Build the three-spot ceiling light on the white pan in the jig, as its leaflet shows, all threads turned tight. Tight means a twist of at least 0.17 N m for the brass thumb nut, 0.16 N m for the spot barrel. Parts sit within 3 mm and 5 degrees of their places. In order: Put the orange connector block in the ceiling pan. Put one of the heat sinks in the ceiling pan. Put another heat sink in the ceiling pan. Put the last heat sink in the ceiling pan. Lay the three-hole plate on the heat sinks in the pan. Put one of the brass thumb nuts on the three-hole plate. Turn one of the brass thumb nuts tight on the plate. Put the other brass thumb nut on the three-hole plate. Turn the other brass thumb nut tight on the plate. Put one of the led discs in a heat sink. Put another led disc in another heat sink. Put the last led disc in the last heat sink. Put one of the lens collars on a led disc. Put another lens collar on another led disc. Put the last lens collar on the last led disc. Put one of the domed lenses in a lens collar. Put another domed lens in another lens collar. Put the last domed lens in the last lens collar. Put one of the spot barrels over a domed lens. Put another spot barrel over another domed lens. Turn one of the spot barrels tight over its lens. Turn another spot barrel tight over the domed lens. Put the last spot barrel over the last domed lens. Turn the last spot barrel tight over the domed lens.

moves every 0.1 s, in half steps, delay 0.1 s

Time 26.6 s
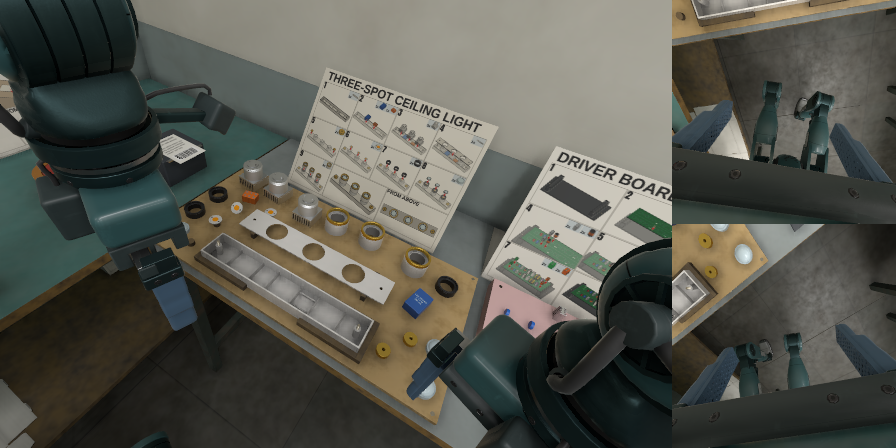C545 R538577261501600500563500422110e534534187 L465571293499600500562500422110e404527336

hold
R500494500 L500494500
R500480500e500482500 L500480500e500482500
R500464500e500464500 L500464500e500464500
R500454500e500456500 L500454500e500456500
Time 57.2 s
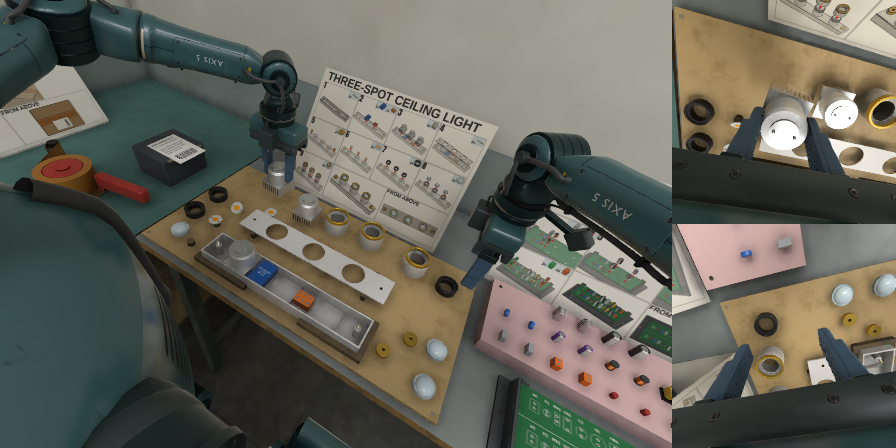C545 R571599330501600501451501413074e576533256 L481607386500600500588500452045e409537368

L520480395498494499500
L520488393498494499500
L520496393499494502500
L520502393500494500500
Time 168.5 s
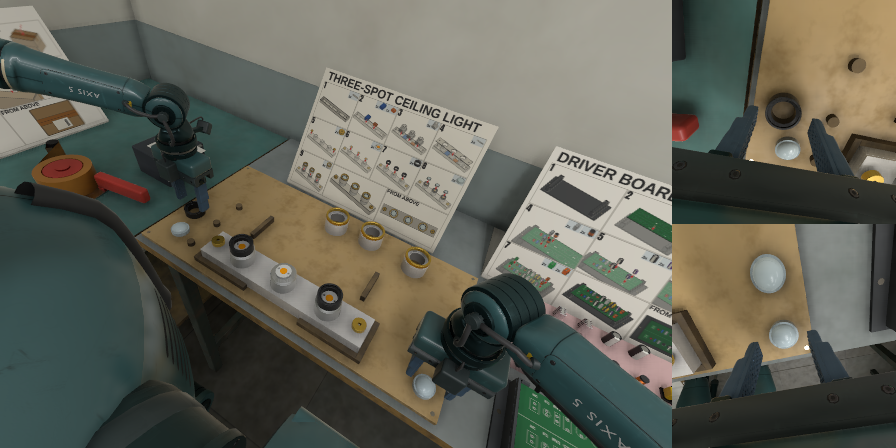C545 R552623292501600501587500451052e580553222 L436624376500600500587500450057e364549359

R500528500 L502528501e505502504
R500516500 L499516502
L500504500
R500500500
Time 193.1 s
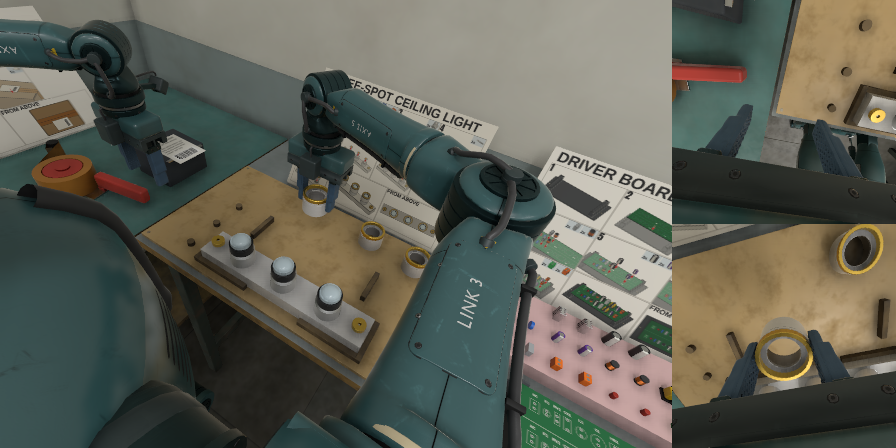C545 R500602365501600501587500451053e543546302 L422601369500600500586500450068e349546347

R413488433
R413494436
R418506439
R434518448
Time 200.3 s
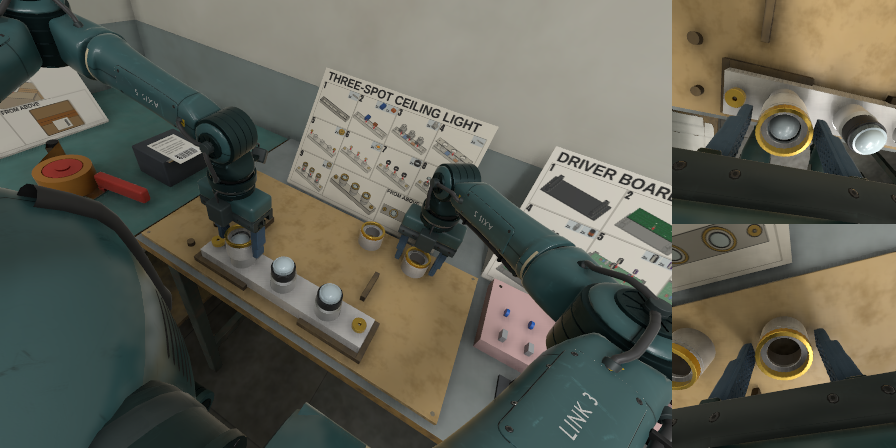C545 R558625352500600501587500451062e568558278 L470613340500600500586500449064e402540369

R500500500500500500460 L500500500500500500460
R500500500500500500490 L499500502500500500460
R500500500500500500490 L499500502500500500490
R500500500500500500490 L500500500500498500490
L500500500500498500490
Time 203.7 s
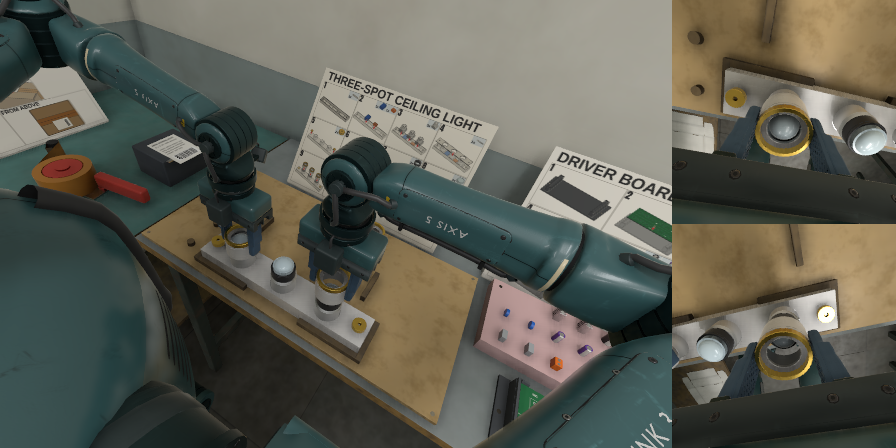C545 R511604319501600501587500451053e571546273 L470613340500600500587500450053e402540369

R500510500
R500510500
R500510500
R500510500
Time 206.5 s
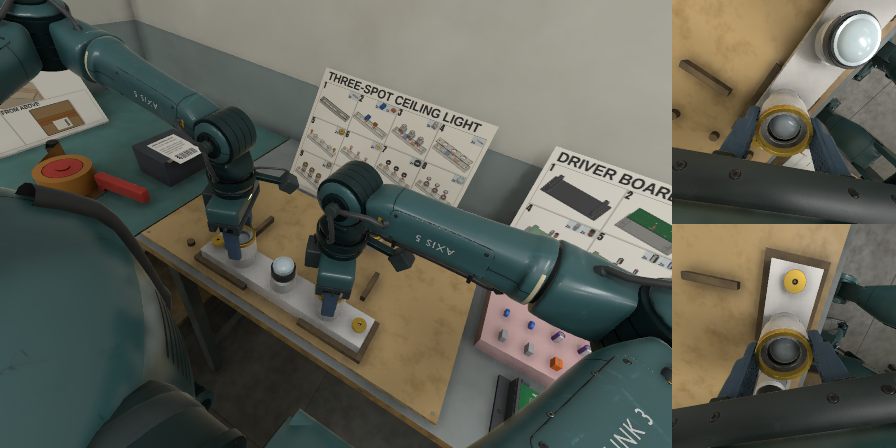C545 R511611319501600501484501401054e571550273 L470613340500600499483500401053e401542369

hold
hold
R500500500500500500500
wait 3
R500502500500458500510 L500500500500460500510
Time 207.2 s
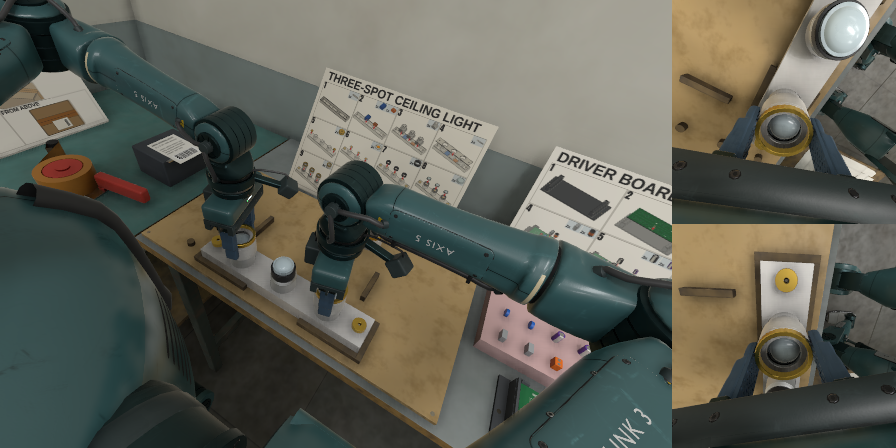C545 R511611319501600501476501403054e571551273 L470613340500600499476499403053e401542369

R500504500500418500507 L500500500500418500508
R500502500500404500500 L500502500500404500500
R501500498500402500500 L500502500500404500500e500494500
R501500498500404500500 L500500500500404500500
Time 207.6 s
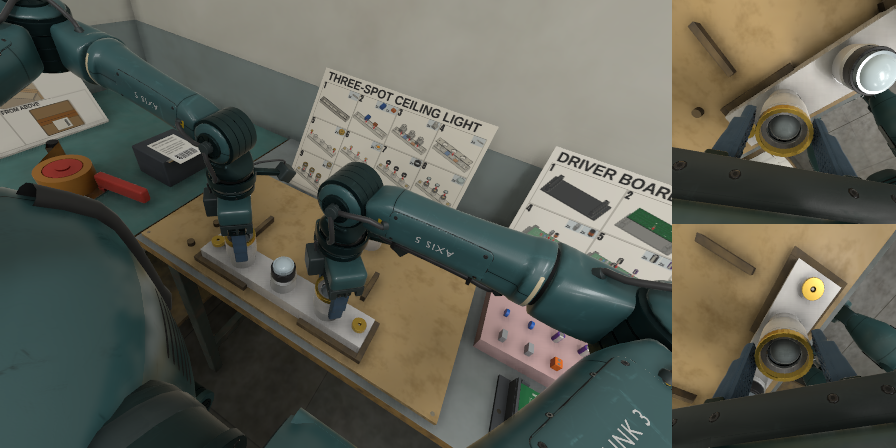C545 R511612319501600501534501406061e571551273 L470613340500600500533500406061e401542369

R500500500500404500500 L500498500500404500500
R499500502500404500500e499492502 L500500500498402499500
R500500500500402500500 L500500500498402499500
R500500500500402500500 L500500500500402500500e504490498
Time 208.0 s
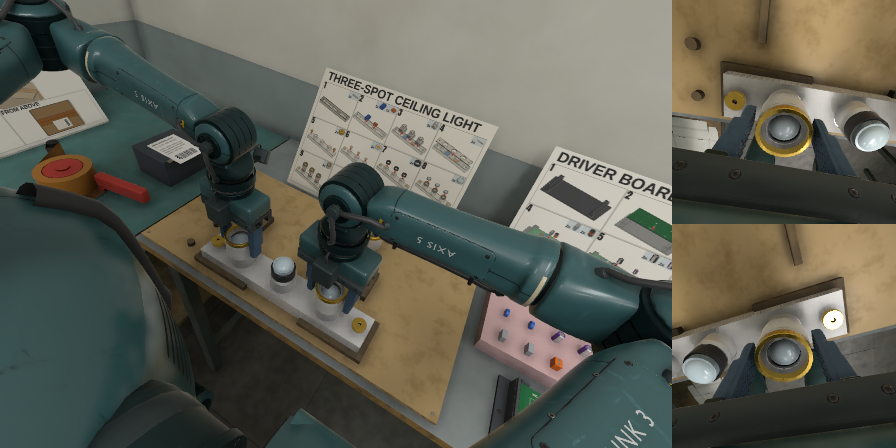C545 R511612319500600501589500453061e571550273 L470613340500600499588499453061e401542369

R500500500500404500500 L500500500500404500500
R500500500501404498500 L502500501500404500500
R500500500501402498500 L500500500500402500500
R500500500498402499500e498494503 L500500500500402500500
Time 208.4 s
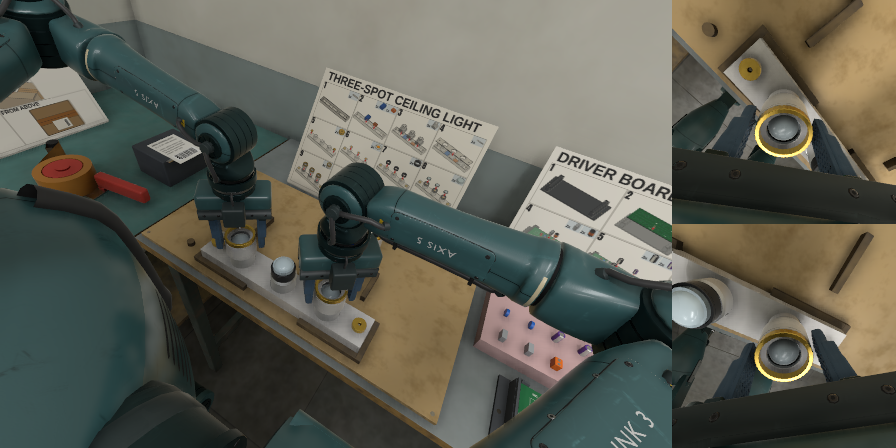C545 R511612319500600502597499525061e571551273 L470613341500600500597500525061e402541369

R500500500498416499491 L500500500500418500490
R500500500500486500500 L500500500500486500500e503494500
R500500500500558500500 L500500500500558500500
R500500500500592500497 L500500500500592500500
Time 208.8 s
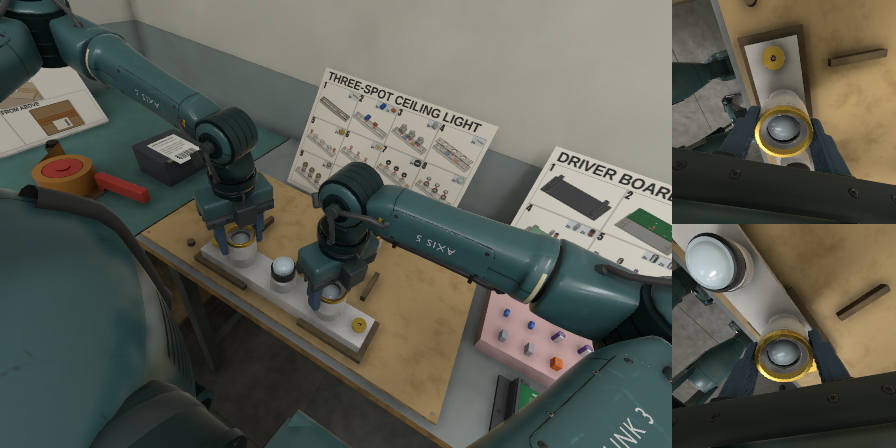C545 R512612319501600501584499554053e571550273 L470613340500600500585501553053e402540368

R500500500500598500500 L500500500500598500500
R500500500500598500500 L500500500500596500497
R500500500500596500500 L500500500500596500500e497498500
R500500500500596500500 L500500500500596500500
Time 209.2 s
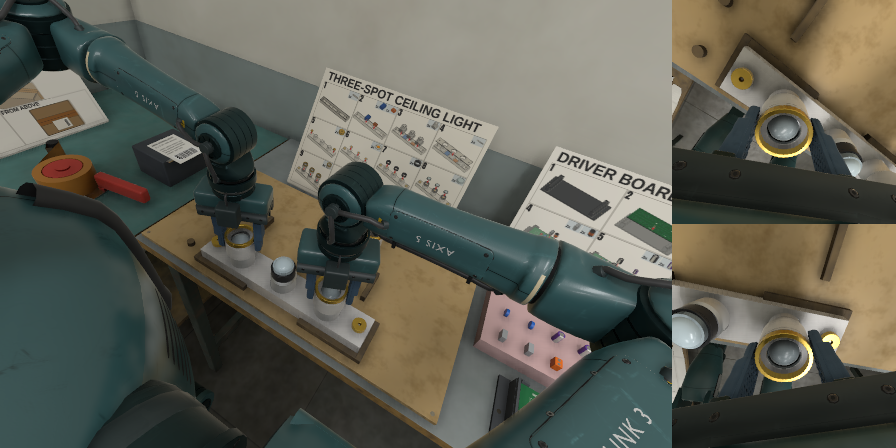C545 R511612319501600501597499474053e571551273 L470613340500600499596500474053e402541369

R500500500502598501500 L500500500500598500500
R500500500500598500500e501498498 L500500500500598500500
R500500500500596500500 L500500500500596500500
R500500500500596500500 L500500500500596500500e500498500
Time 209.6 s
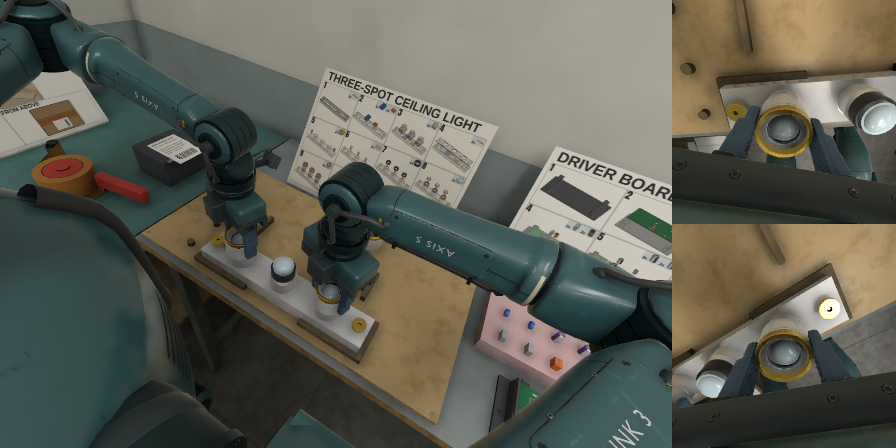C545 R512612319501600501561500421053e571551273 L470613340500600499561499420053e401542369

R500500500500596500500 L500500500500596500500
R500500500500596500500 L500500500502596501500
R500500500500590500500 L500500500502590501500
R500500500500556500500 L500500500500556500500
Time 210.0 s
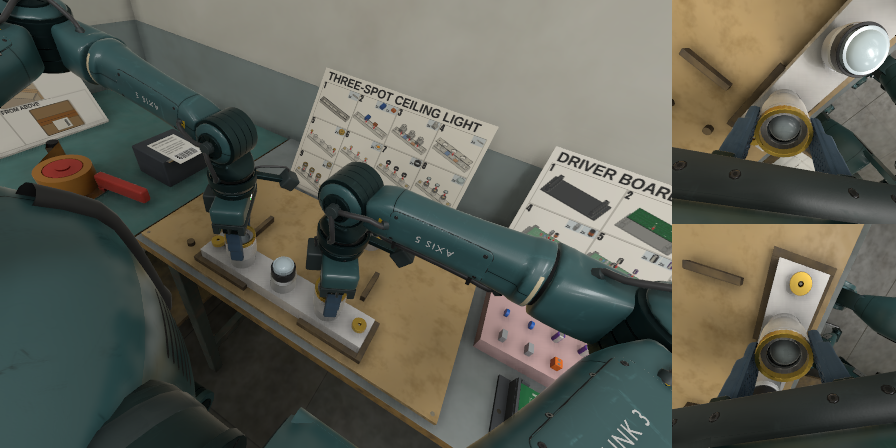C545 R512612319501600501493501400053e571551273 L470613340500600499492499400053e402542369

hold
L500500500500502500500
R500500500500500500500
hold
R500500500500494500507 L500500500500494500507
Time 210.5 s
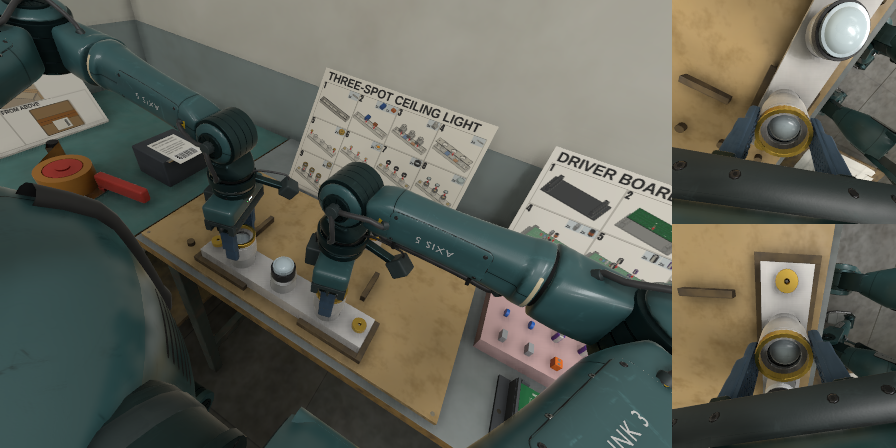C545 R512612319501600501477501403053e571552273 L470613340500600499476499403053e401543369

R500500500500458500500 L500500500500460500500e504492498
R500500500500422500500e500492500 L500500500500422500500
R500500500500408500500 L500500500500406500500
R498500499500404500500 L500500500500404500500
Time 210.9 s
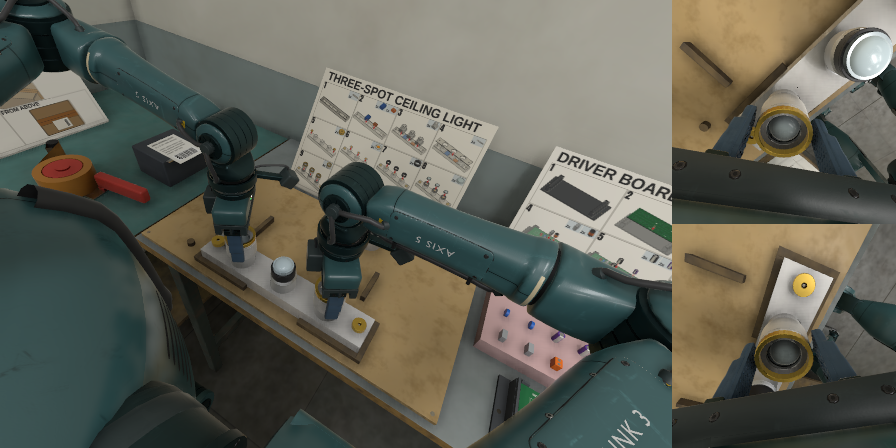C545 R512612319501600501516501401060e571551273 L470613340500600499515499401060e402542369

R500500500500402500500 L500500500500404500500
R500500500500404500500 L500500500500404500500e500494500
R500500500500406500500 L500500500500404500500
R500502500500404500500 L500500500500404500500
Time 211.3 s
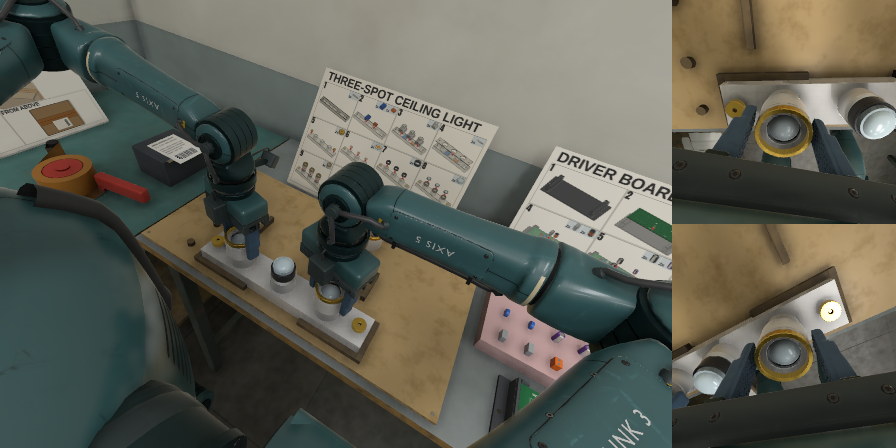C545 R511612319501600501578500438060e571551273 L470613340500600499578500437060e402542369

R500500500500404500500e500496500 L500500500500404500500
R500500500500404500500 L499500502500404500500
R500500500500402500500 L500500500500404500500e497494500
R500500500500404500500 L500500500500404500500
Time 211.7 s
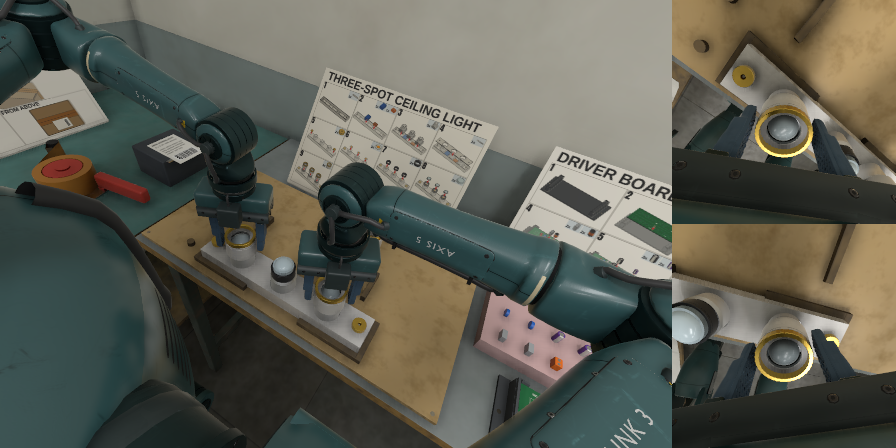C545 R511612319500600501600499507060e571550273 L470613340500600499600500506060e402541369

R500500500500404500500 L500500500500402500500
R500500500500416500491e500494500 L500500500501416498491
R500500500500484500500 L500500500501486498500
R500500500500560500500 L500500500500560500500e497496500
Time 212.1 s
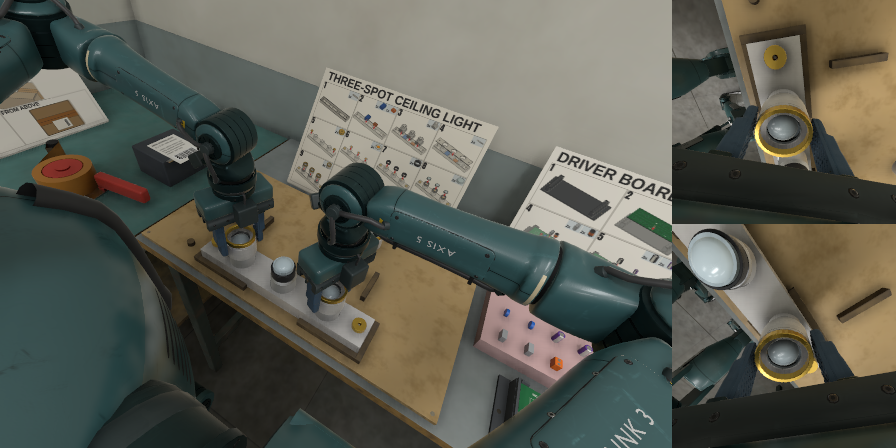C545 R511612319500600501577499563054e571550273 L470613340500600500578500563053e402541369

R500500500500592500500 L500500500499592502497
R500500500500596500500 L500500500500596500500
R500500500500596500500 L500500500500596500500
R500500500500598500500 L500500500500598500500e497498500
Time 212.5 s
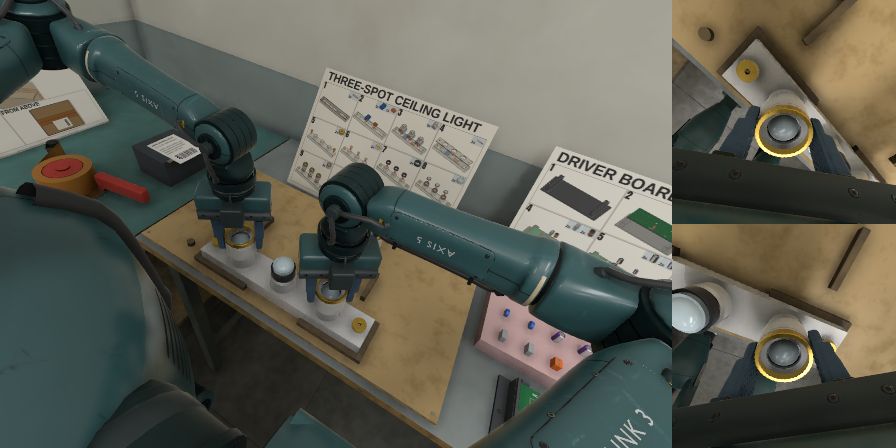C545 R511612319500600501600500492053e571551273 L470613340500600499600500491053e402542369

R500500500500596500500 L500500500500596500500
R500500500500596500500e500498500 L500500500502596501500
R500500500500596500500 L500500500502596501500
R500500500500596500500 L500500500500596500500
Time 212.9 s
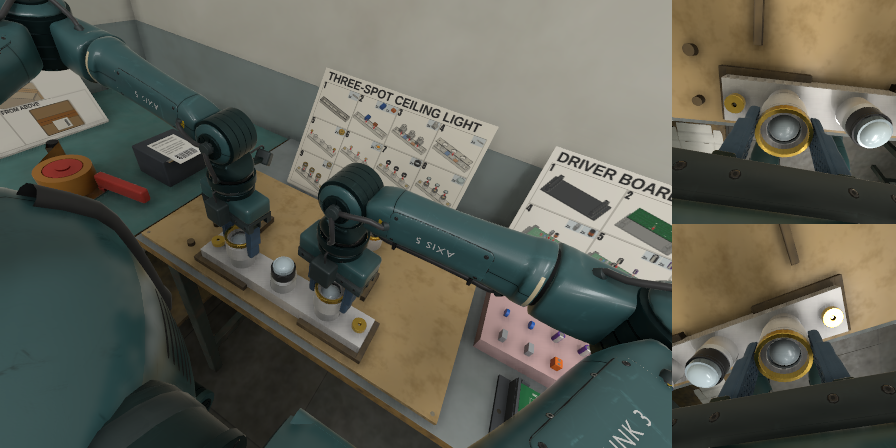C545 R511612319501600501575501434053e571551273 L470613340500600500574500433053e402542369

R500500500500598500500 L500500500500598500500e500500500
R500500500500598500500 L500500500502598501500
R500500500500596500500 L500500500502596501500
R500500500500590500500e500496500 L500500500500590500500
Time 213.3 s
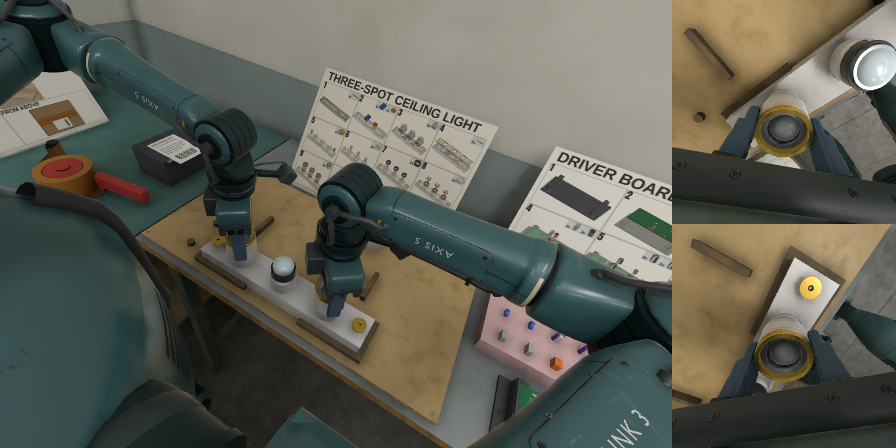C545 R511612319501600501511501401053e571551273 L470613340500600499510499400053e402542369

R501500498500556500500 L500500500500556500500
L500500500
hold
R500500500500500500500
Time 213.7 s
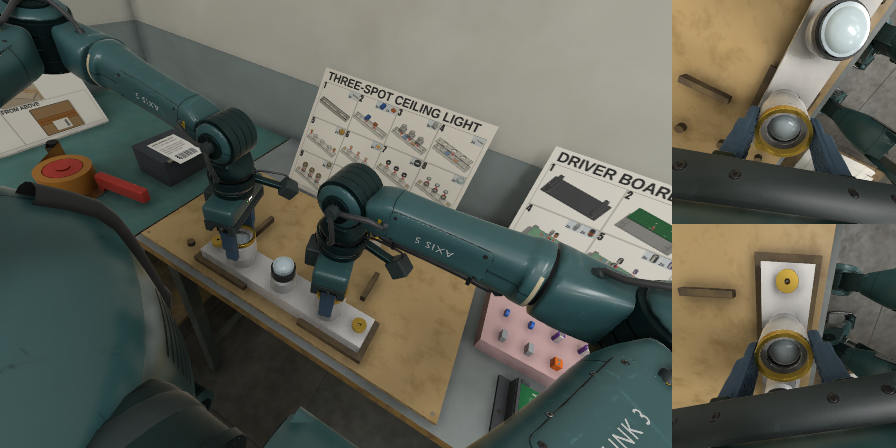C545 R512612319501600501477502403053e571551273 L470613340500600499476499403053e401543369

hold
R500500500500494500507 L500500500500494500507
R500500500500458500500 L500500500500460500500
R500500500500422500500 L500500500502422501500e503494500
R500500500500406500500 L500500500502406501500
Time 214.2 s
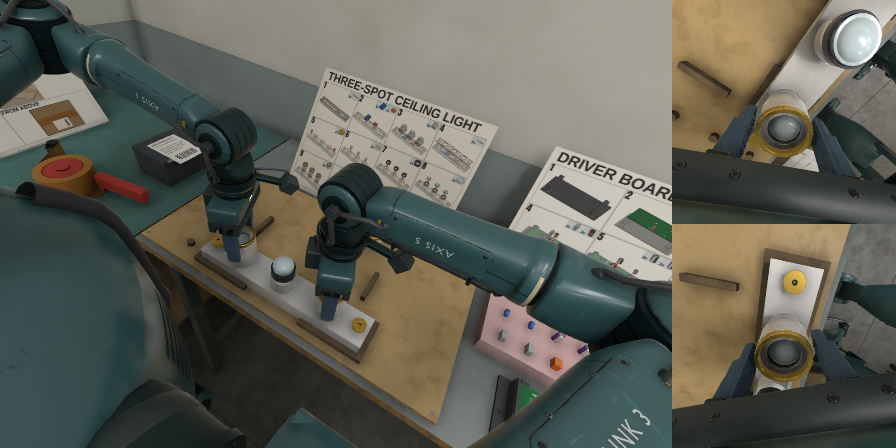C545 R512612319501600501499501400060e571551273 L470613340500600499497499400060e401543369

R500500500500404500500 L500500500500404500500
R500500500500404500500 L500500500498402499500e501496498
R500500500500402500500 L500500500500402500500
R500500500500402500500e500494500 L500500500500404500500
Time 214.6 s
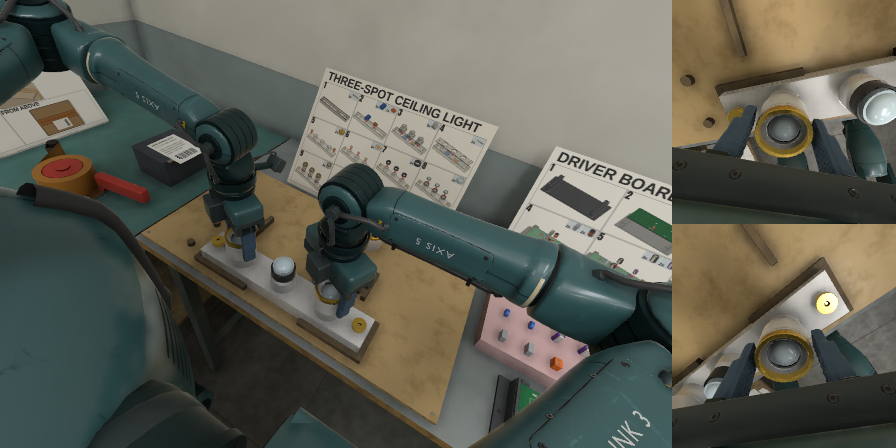C545 R512612319501600501566501424060e571551273 L470613340500600499565499424060e402542369

R500500500498404499500 L500500500500404500500
R500500500498404499500 L499500502500404500500
R500500500500404500500 L500500500500402500500e497494500
R500500500500404500500 L500500500500402500500
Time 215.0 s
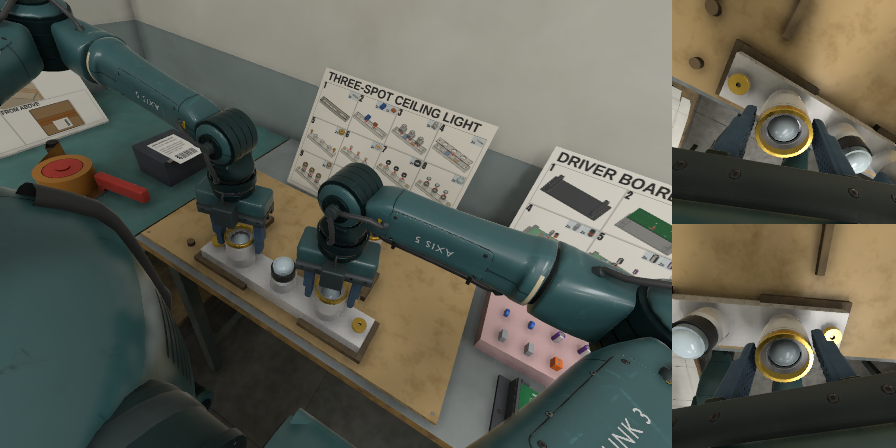C545 R512612319501600501599499489060e571551273 L470613340500600499599500488060e402542369

R500500500500404500500 L500500500500404500500
R500500500500404500500e500496500 L500500500500404500500
R500500500500416500491 L500500500500418500491
R500500500500484500500 L500500500500486500500
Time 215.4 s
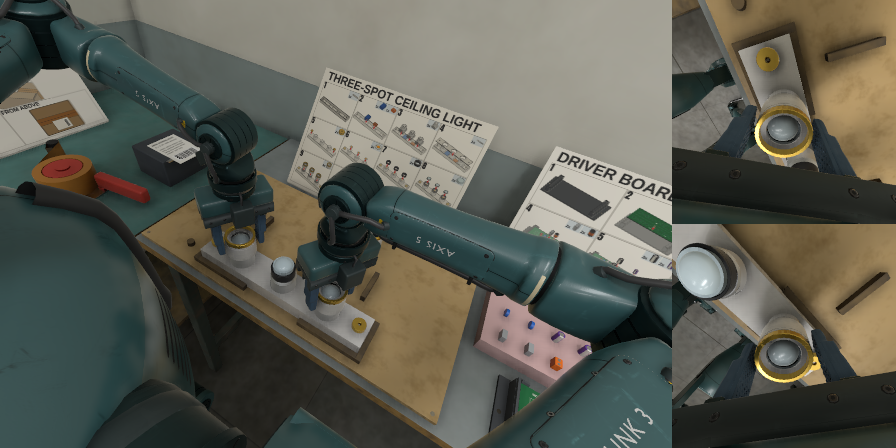C545 R512612319501600501582499557059e571550273 L470613340500600499582501557060e402541369

R500500500500558500500 L500500500500558500500e497498500
R500500500500592500500 L500500500500590500500
R500500500500598500497e500496500 L500500500500596500500
R500500500500598500500 L500500500500598500497
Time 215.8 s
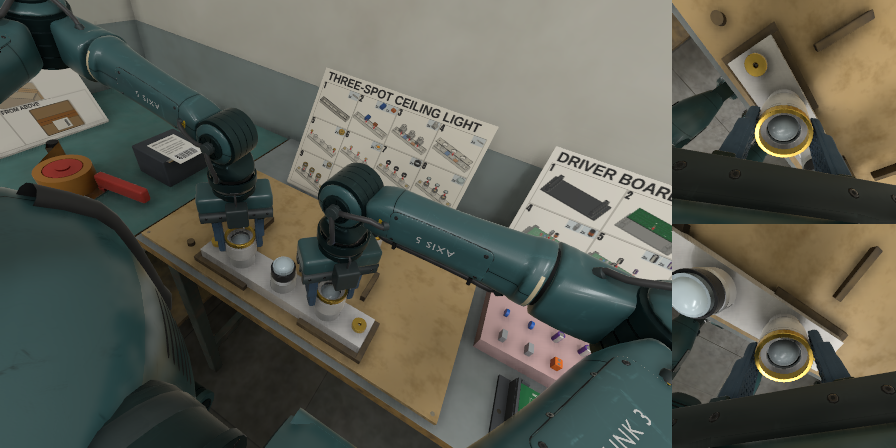C545 R511612319501600501598499520054e571551273 L470613340500600499598500519053e402541369

R500500500500596500500 L500500500500598500500e500500500
R500500500500596500500 L500500500500596500500
R500500500500596500500 L500500500500596500500
R500500500500596500500 L500500500500598500500
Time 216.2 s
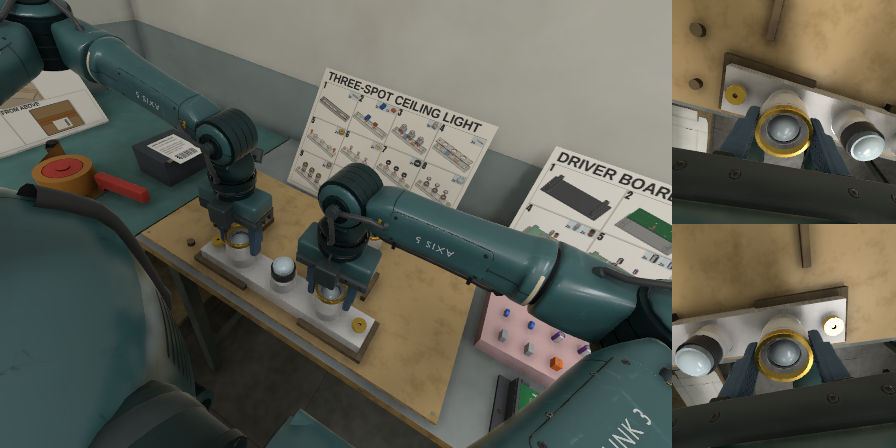C545 R511612319501600501586500449054e571551273 L470613340500600499586500448053e402542369

R500500500500598500500 L500500500500598500500e500498500
R500500500500598500500 L500500500500596500500
R500502500500596500500e500496500 L500500500500596500500
R500502500500596500500 L500500500500596500500
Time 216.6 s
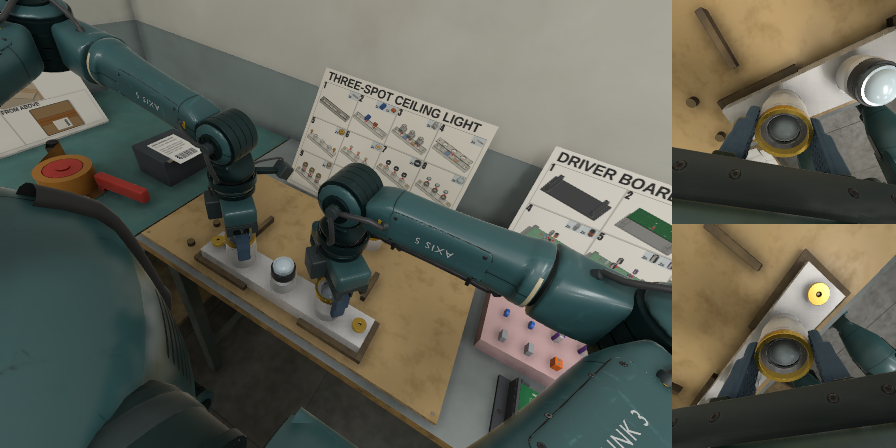C545 R512612319501600501520501402054e571551273 L470613340500600499519499402053e402542369

R500502500500590500500 L500500500500590500500
R500500500500556500500 L500500500500556500500
hold
hold
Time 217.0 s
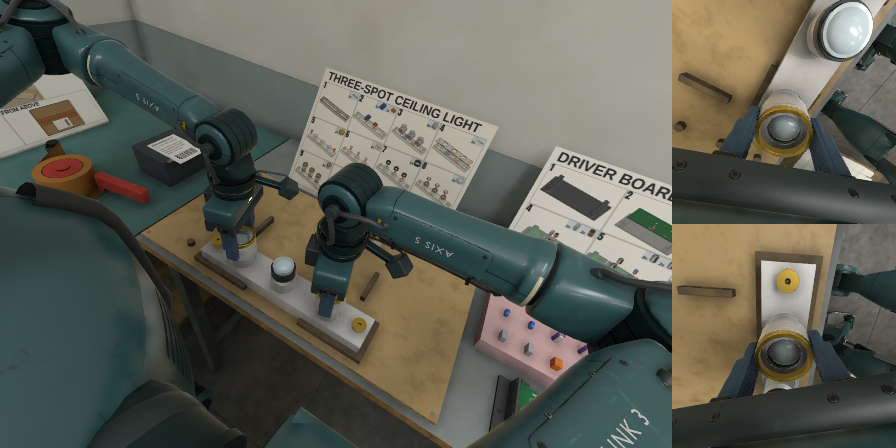C545 R511612319501600501477501403054e571551273 L470613340500600499476499403053e402543369

hold
R500500500500458500507 L500500500500458500507e504492498
R500500500500418500500 L500500500500418500500
R500500500500404500500 L500500500500404500500
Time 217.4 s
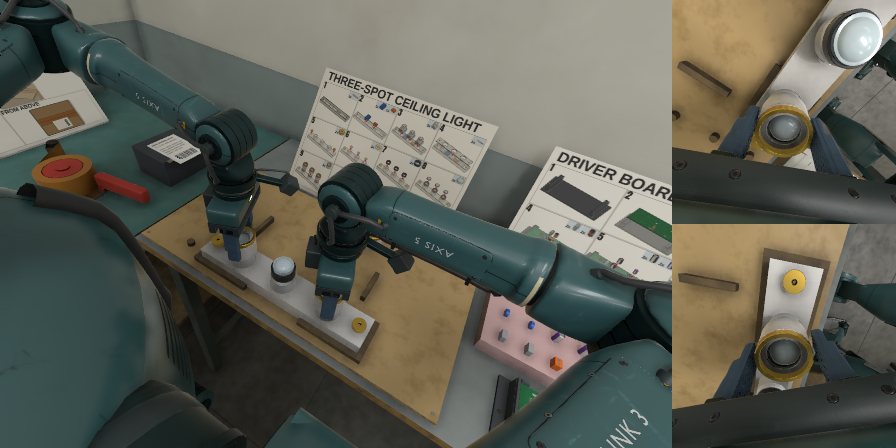C545 R511612319501600501499501400061e571551273 L470613340500600500498500400059e402542369

R500500500500404500500e500494500 L500500500500404500500
R500502500500404500500 L500500500500404500500
R500500500500404500500 L500500500500404500500
R500500500500404500500 L500500500500404500500e497494500
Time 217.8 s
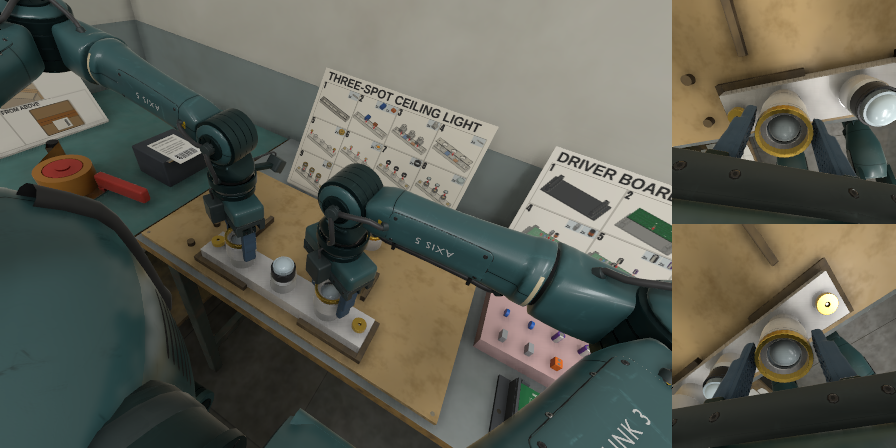C545 R511613319501600501566500425061e571551273 L470613340500600500565500424060e402542369

R500500500500402500500 L500500500500402500500
R500500500500404500500 L500500500501404498500
R500500500500404500500e500494500 L500500500501404498500
R500500500500404500500 L500500500498402499500
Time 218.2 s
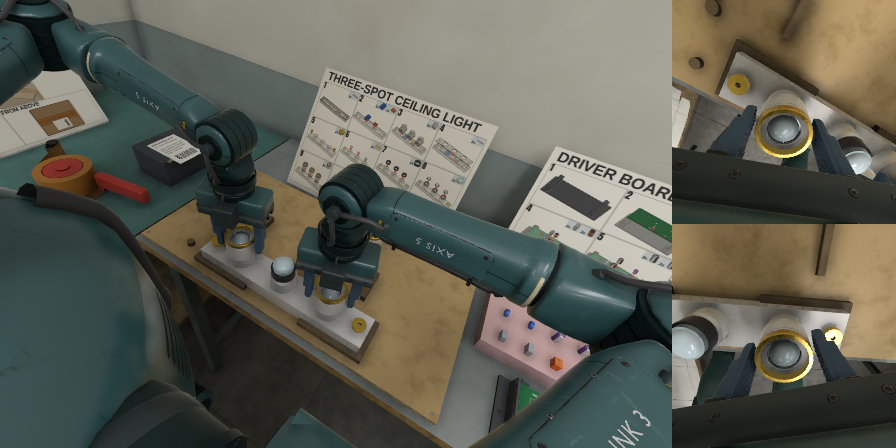C545 R511612319500600501599500489061e571551273 L470614340500600500599500488060e402542369

R500500500500404500500 L500500500498404499500e501494498
R500500500500402500500 L500500500500404500500
R500500500500418500491 L500500500500418500491
R500500500500486500500 L500500500500486500500
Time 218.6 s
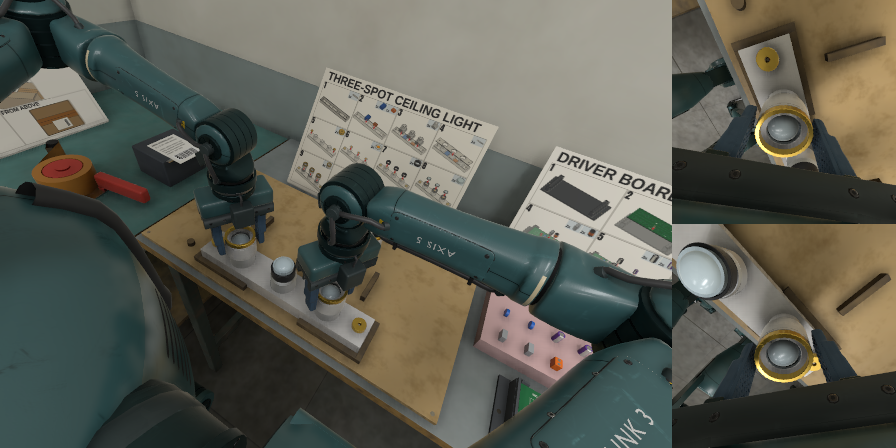C545 R512612319500600501582499558061e571550273 L470613340500600500582500557060e402541369

R500500500500558500500 L500500500500558500500
R500500500500592500500e499496502 L500500500500590500500e497498500
R500500500500596500500 L500500500500596500500
R500500500500596500497 L500500500500596500500
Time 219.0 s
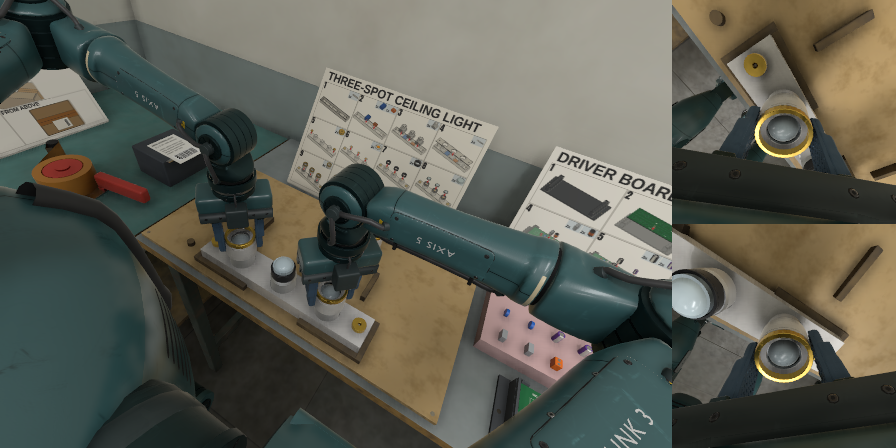C545 R511612319500600501598500520054e571550273 L470614340500600499598500520053e402541369

R500500500500598500500 L500500500500598500500
R500500500500598500500 L500500500500598500500e500498500
R500500500500598500500 L500500500500598500500
R500500500500596500500 L500500500500598500500
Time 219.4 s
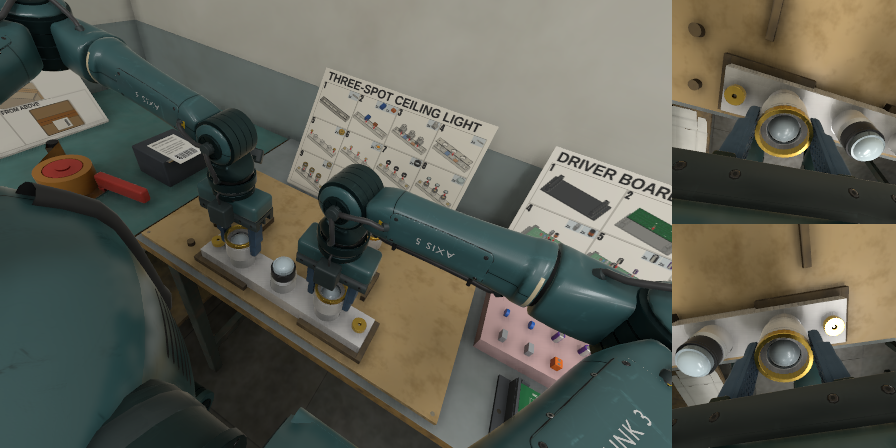C545 R511613319501600502580500440053e571551273 L470614340500600499580499440053e402542369

R500500500500596500500e500496500 L500500500500596500500
R501500498500596500500 L500500500500596500500
R500500500500596500500 L500500500500596500500
R500500500500596500500 L500500500500596500500e500498500
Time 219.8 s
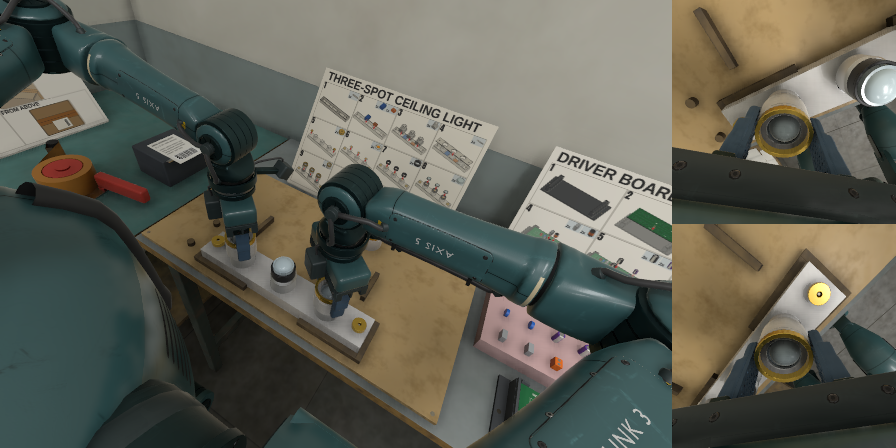C545 R511613319501600502529501404053e571551273 L470614340500600499528499404053e402543369

R500500500500590500500 L500500500500590500500
R501500498500556500500 L500500500500556500500
hold
hold
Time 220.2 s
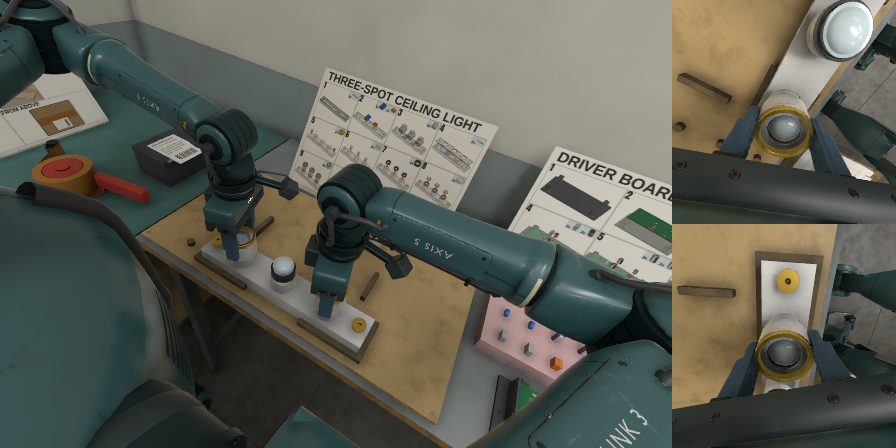C545 R512613319501600501477502403053e571552273 L470614340500600499476499403053e402543369

R500500500500500500500
hold
R500500500500494500507 L500500500500494500508
R500500500500458500500 L500500500500460500500
R500500500500422500500 L500500500500422500500
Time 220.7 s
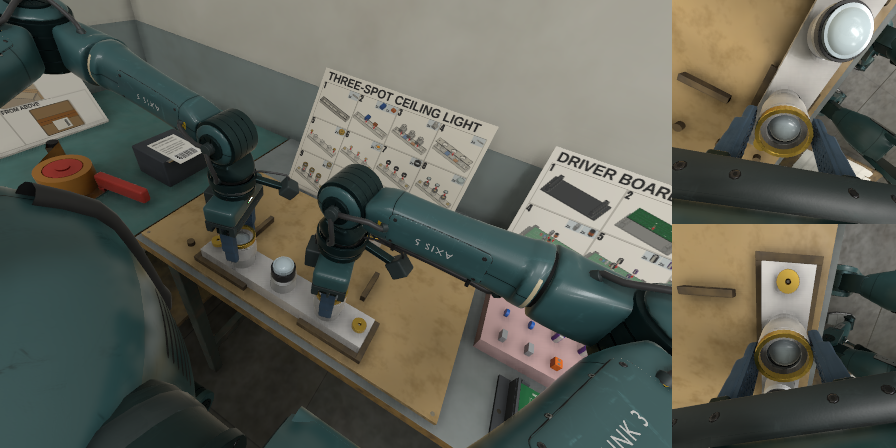C545 R512613319501600501483501401053e571552273 L470614340500600499482499402061e402543369

R500500500500408500500e500492500 L500500500500406500500e504494498
R500500500500404500500 L500500500500404500500
R500500500500404500500 L500500500500404500500
R500500500500404500500 L500500500500404500500
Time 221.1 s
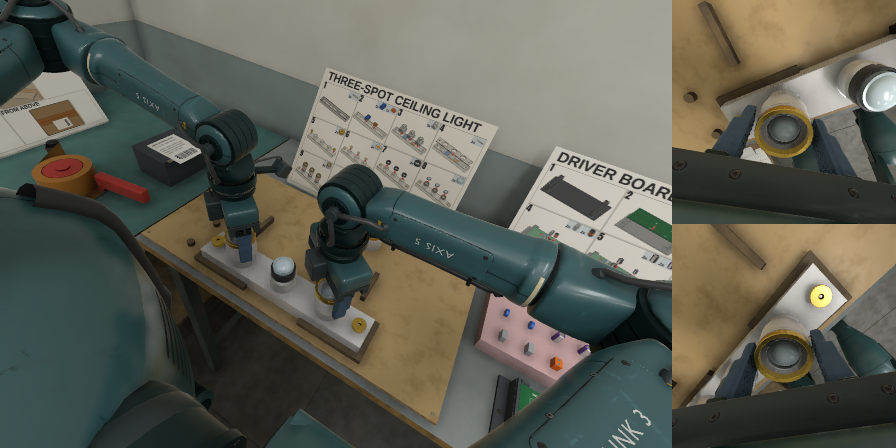C545 R512613319501600502551501414060e571551273 L470614340500600499550499414061e402542369

R500500500498404499500 L500500500500404500500e500496500
R500500500498402499500 L500500500500404500500
R500500500500402500500 L500500500500404500500
R500500500500404500500 L500500500500404500500e501492498
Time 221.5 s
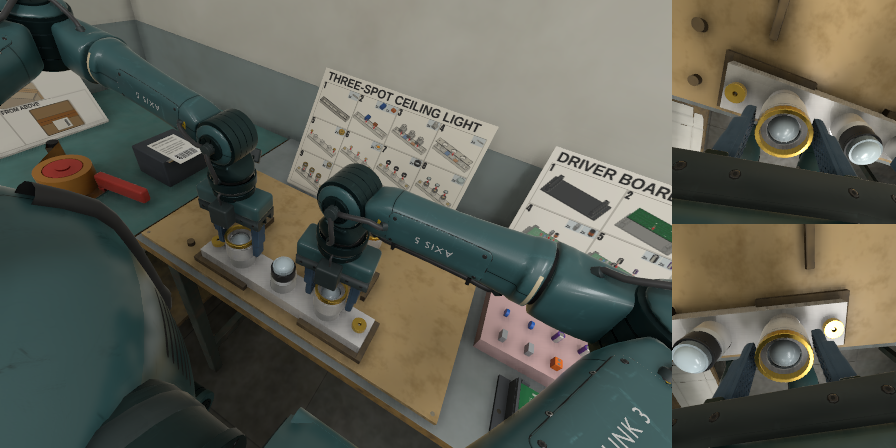C545 R511613319501600501596499471060e571551274 L470614340500600499595500470061e402542369

R500500500500404500500e500492500 L500500500500404500500
R500500500500404500500 L500500500500404500500
R500500500500404500500 L500500500500402500500
R500500500500416500491 L500500500500416500490
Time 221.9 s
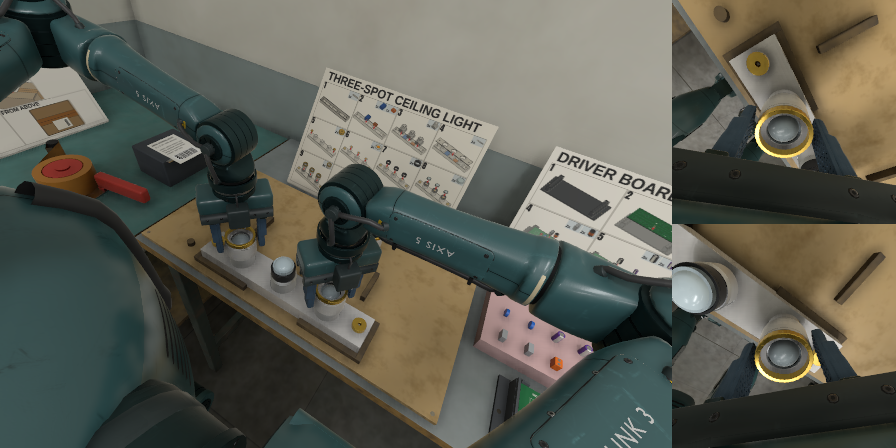C545 R511613319501600501590499543060e571550273 L470614340500600499591501542061e402540369

R500500500500486500500 L500500500500486500500
R500500500500560500500 L500500500500560500500
R500502500500592500500 L500500500500592500500
R500502500500596500500e499496502 L500500500500596500500e497498500
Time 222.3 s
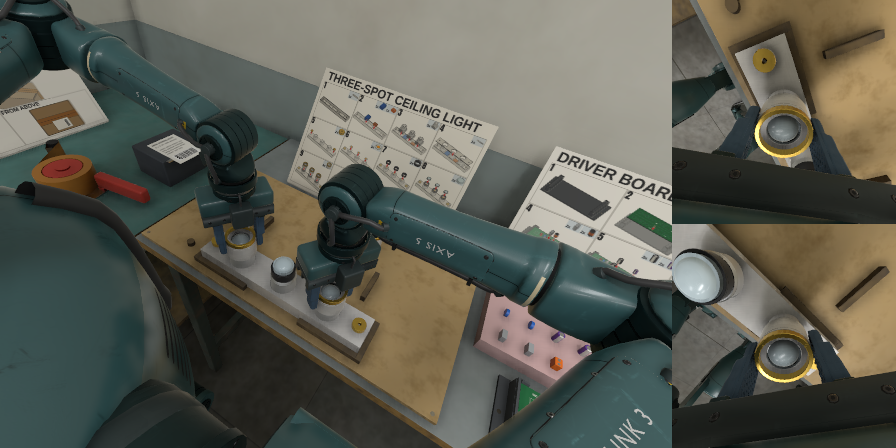C545 R512613319501600501593499538054e571551273 L470614340500600499593501537053e402541369

R500502500500596500497 L500500500500596500497
R500502500500598500500 L500500500500598500500
R500502500500598500500 L500500500500598500500
R500502500500596500500 L500500500500596500500e500498500
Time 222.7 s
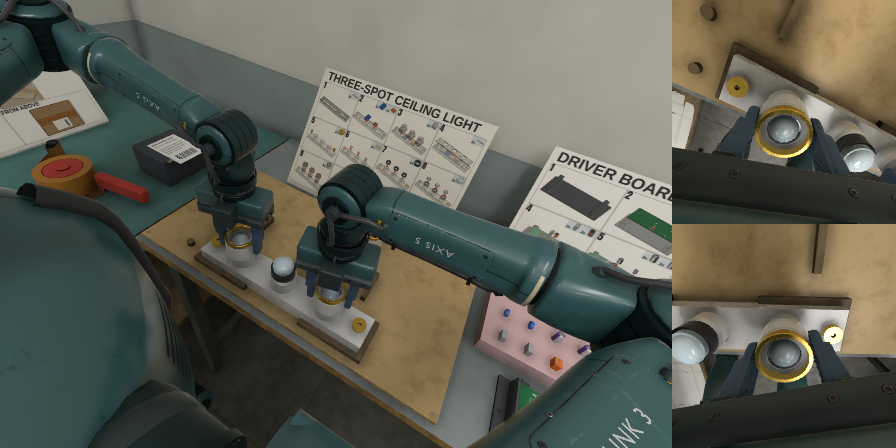C545 R512613319501600501594500465054e571550273 L470614340500600499593500464053e402542369

R500502500500596500500 L500500500500596500500
R500502500500598500500 L500500500500598500500
R500502500500596500500e500496500 L500500500500598500500
R500502500502596501500 L500500500500596500500
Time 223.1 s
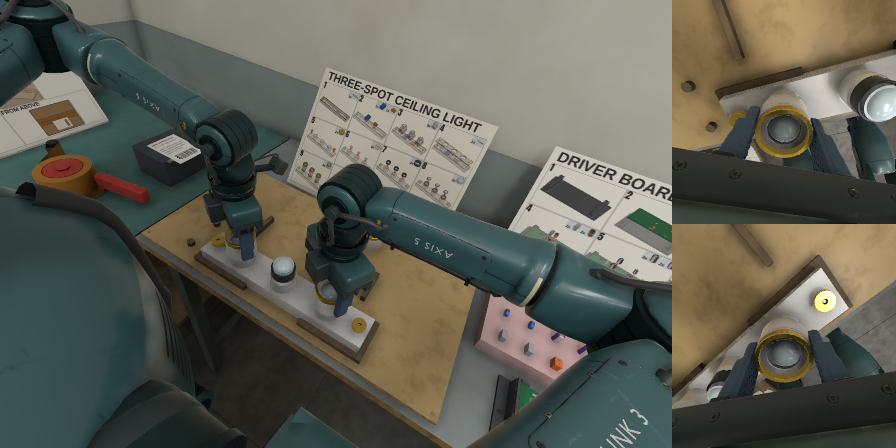C545 R512613319501600501546500411054e571551273 L470614340500600499545500411053e402542369

R500502500500598500500 L500500500500596500500
R500502500500590500500 L500500500500590500500e497498500
R500502500502556501500 L500500500500556500500
L500500500500518500500
